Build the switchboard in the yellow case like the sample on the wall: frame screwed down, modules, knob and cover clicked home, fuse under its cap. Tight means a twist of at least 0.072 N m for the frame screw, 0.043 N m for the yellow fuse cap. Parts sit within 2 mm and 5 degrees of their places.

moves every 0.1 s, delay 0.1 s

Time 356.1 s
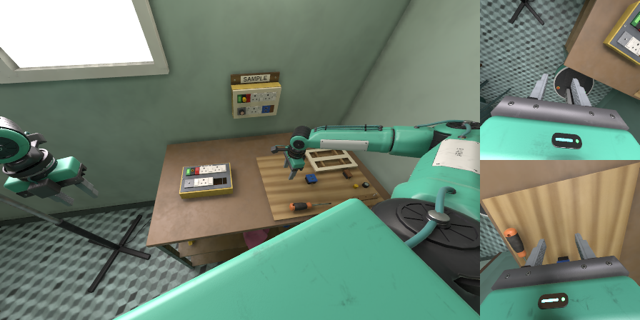C549 R560654365500600500486500599060e633566321 L391600303500600500592500540049e342556224 E476549

R552500502
R551502502
R545512502
R536523502
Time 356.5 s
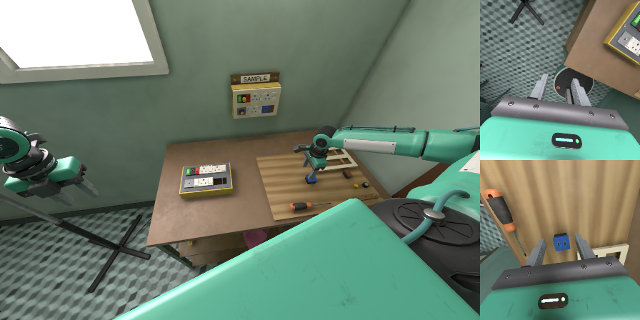C549 R585656367500600500486500599060e643559306 L391600303500600500592500540049e342556224 E476549

R521525501
R507519500
R501510499500499500500
hold
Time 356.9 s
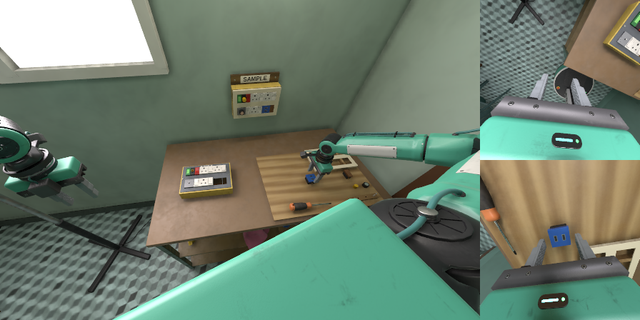C549 R591665367500600500485500599060e642560307 L391600303500600500592500540049e342556224 E476549

hold
hold
hold
hold
R498499499
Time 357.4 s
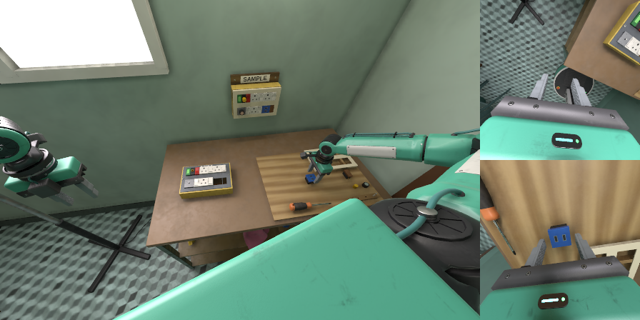C549 R591665367500600500485500599060e642560307 L391600303500600500592500540049e342556224 E476549

hold
hold
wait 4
R500502499
R501506499
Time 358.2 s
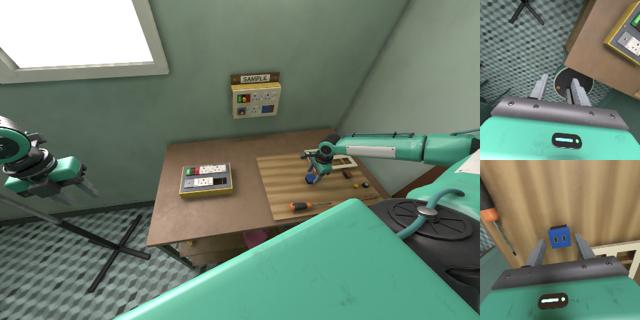C549 R591665367500600500485500599060e642561307 L391600303500600500592500540049e342556224 E476549

R501508499
R500506499
R499503499
hold
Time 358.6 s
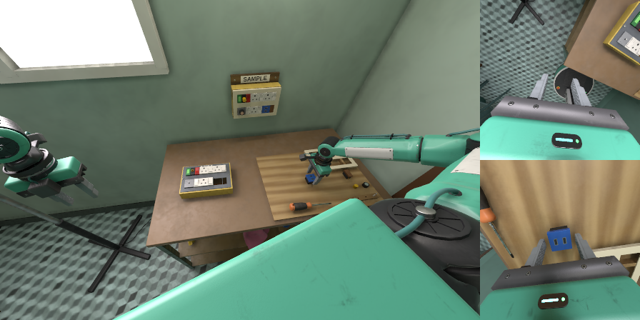C549 R591668367500600500485500599060e642562308 L391600303500600500592500540049e342556224 E476549

hold
R500498499500500500460
R500499499500500500460
R500499499500500500460
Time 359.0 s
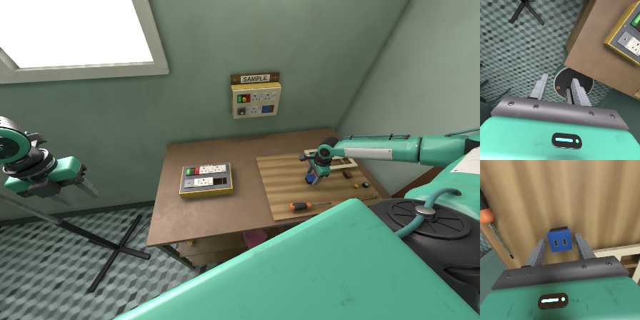C549 R591668367500600500485500599044e642562308 L391600303500600500592500540049e342556224 E476549

R500499499500500500490
R500499499500500500490
R500499499501500500490
hold
hold
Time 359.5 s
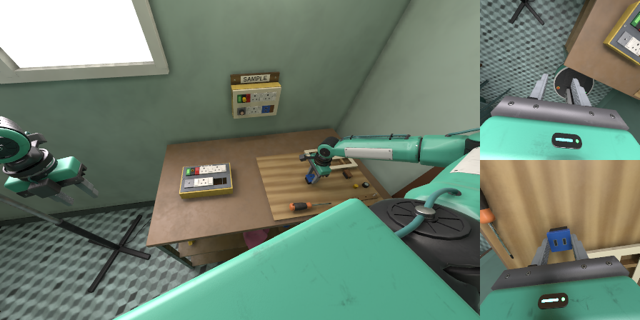C549 R591668367500600500485500599043e642561308 L391600303500600500592500540049e342556224 E476549

hold
hold
R500489499
R499478499
R494466499
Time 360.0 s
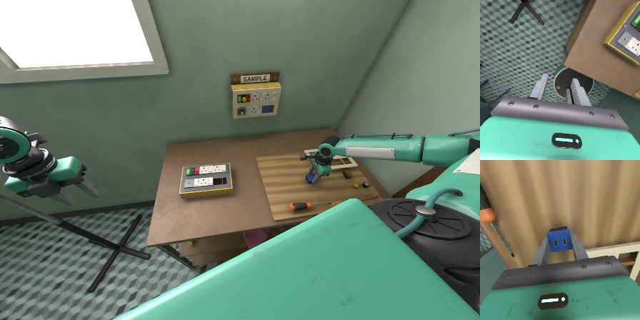C549 R591664367500600500485500599043e643560306 L391600303500600500592500540049e342556224 E476549

R487460498
R472469496
R457482496499501500500
R450492497
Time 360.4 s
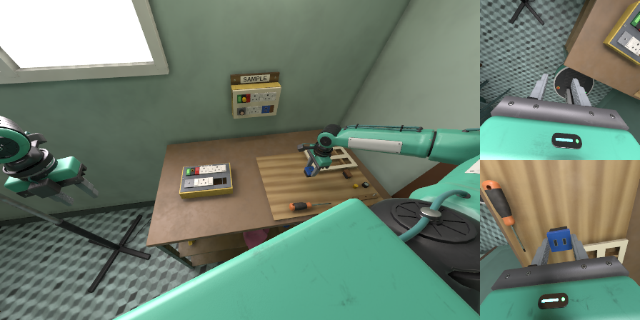C549 R579651366500600500486500599043e642560308 L391600303500600500592500540049e342556225 E476549

R449497496e481513530
R448499496
R448498495
R449499494
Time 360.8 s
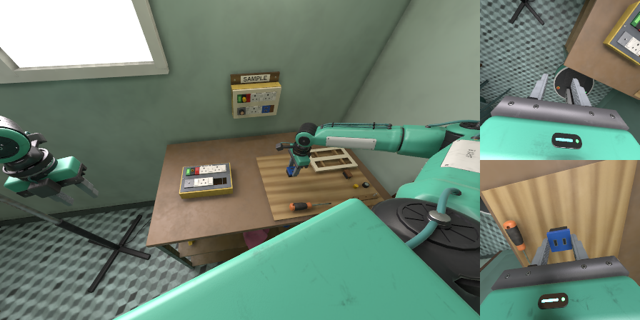C549 R556651364500600499486501599043e633566321 L391600303500600500592500540049e342556224 E476549

R449499496501501500500
R449499496
R449499495
R449499495e462512529
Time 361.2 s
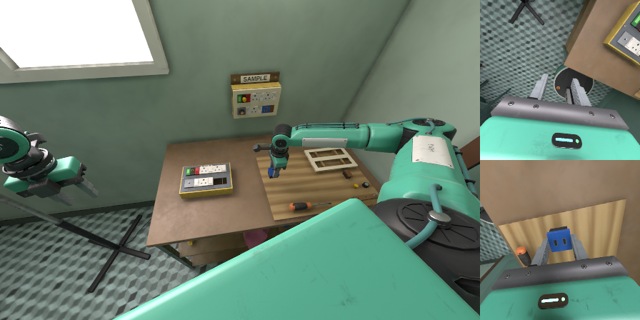C549 R533651363500600500487500599043e619573334 L391600303500600500592500540049e342556224 E476549

R449499496e459511528
R449499496e456512526
R449499495500501500500e456513523
R449499496e454511521
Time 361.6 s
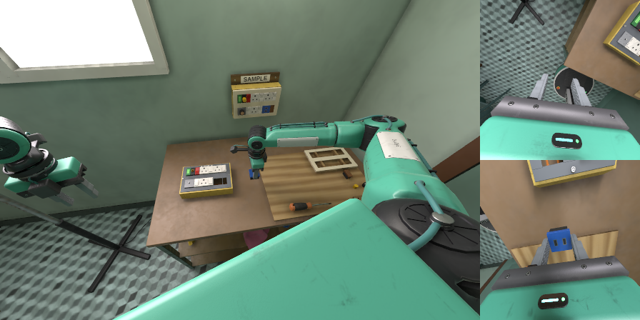C549 R513651361500600500487500599043e605577343 L391600303500600500592500540049e342556224 E476549

R450499496
R449498496
R450499496
R452500495
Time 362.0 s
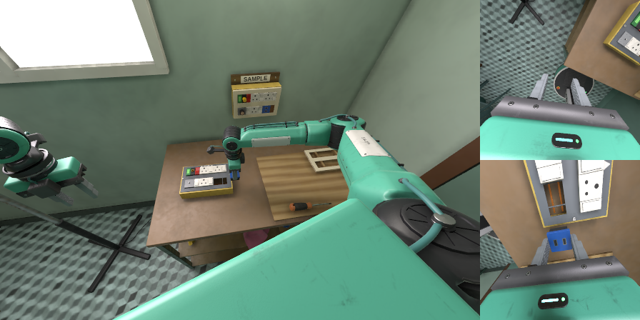C549 R487651360501600500488500599043e579583352 L391600302500600500592500540049e342556224 E476549

R457502496
R469505497500501501500e467504504
R482507498
R493504499
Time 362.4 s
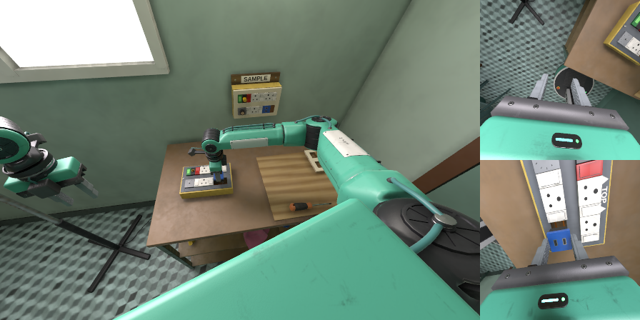C549 R473653359500600500488500599043e565585354 L392600302500600500592500540049e343556224 E476549

hold
hold
hold
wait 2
R502500499
